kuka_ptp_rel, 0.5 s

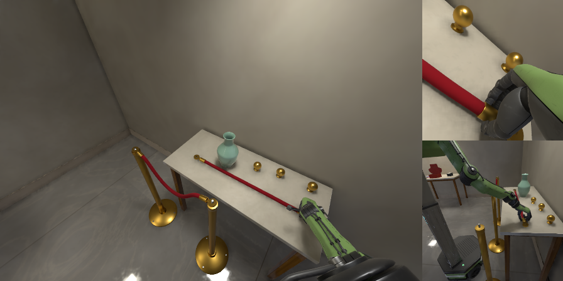R joints -2 37 50 -28 57, 360 -588 780, -2 -11 -99, 63 -77 7, 25, tips 15 25 125, 24 64 126, 6 65 126, -10 40 66. Torso joints 866. Base. Camera 130 -24 1628, 71 -21 -67, -28 -96 0

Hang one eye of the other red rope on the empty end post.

PTP_REL {A1 -3.08, A2 1.60, A3 5.80, A4 -2.80, A5 1.97}
GRIP(7.1)
SET_thumb({thumb_x 1.8, thumb_y 24.3, thumb_z -6.9})
SET_index({index_x -1.9, index_y -7.3, index_z -2.9})
SET_middle({middle_x -1.0, middle_y -10.6, middle_z -4.1})
SET_ring({ring_x 0.0, ring_y 0.1, ring_z -4.8})
